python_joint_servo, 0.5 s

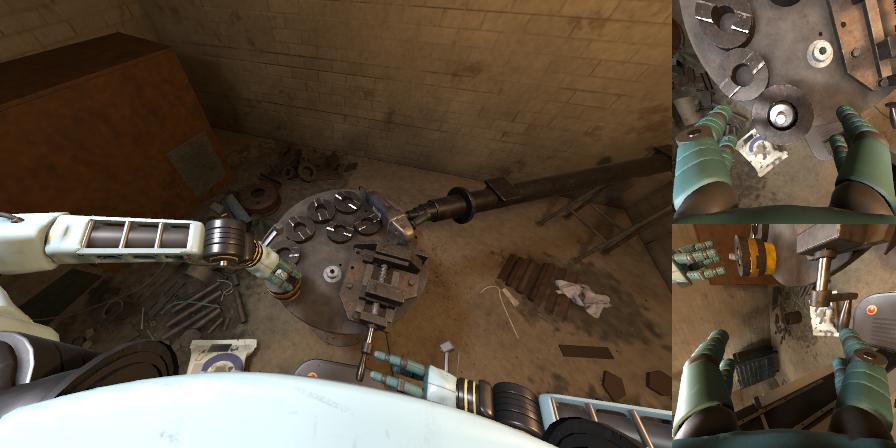R joints 51 79 -130 131 -139 -14 -22, 165 -100 883, 15 87 -47, -8 -47 -88, 112, tips 18 -66 131, 19 66 131, -19 66 131, -19 -66 131. L joints 86 72 -119 137 -128 58 -45, 356 207 921, 25 -13 -96, -49 -87 -1, 109, tips 18 63 131, 19 -62 131, -19 -63 131, -19 62 131. Torso joints 782. Base. Head 9 54. Camera 124 11 1472, 58 9 -81, 15 -99 0
right.servo_j([0.888, 1.380, -2.275, 2.282, -2.432, -0.249, -0.382])
right.gripper.move(0.112)
right.move_thumb(0.018, -0.066, 0.131)
right.move_index(0.019, 0.066, 0.131)
right.move_middle(-0.019, 0.066, 0.131)
right.move_ring(-0.019, -0.066, 0.131)
left.servo_j([1.508, 1.264, -2.069, 2.388, -2.237, 1.007, -0.779])
left.gripper.move(0.109)
left.move_thumb(0.018, 0.063, 0.131)
left.move_index(0.019, -0.062, 0.131)
left.move_middle(-0.019, -0.063, 0.131)
left.move_ring(-0.019, 0.062, 0.131)
torso.move(0.782)
base.move(0.000, 0.000, 0.000)
head.move(0.150, 0.941)

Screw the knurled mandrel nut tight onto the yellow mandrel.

right.servo_j([0.888, 1.380, -2.276, 2.281, -2.433, -0.250, -0.382])
right.move_thumb(0.018, -0.067, 0.131)
right.move_index(0.019, 0.065, 0.131)
right.move_middle(-0.019, 0.065, 0.131)
left.servo_j([1.515, 1.264, -2.062, 2.390, -2.222, 1.016, -0.786])
left.move_ring(-0.019, 0.062, 0.132)
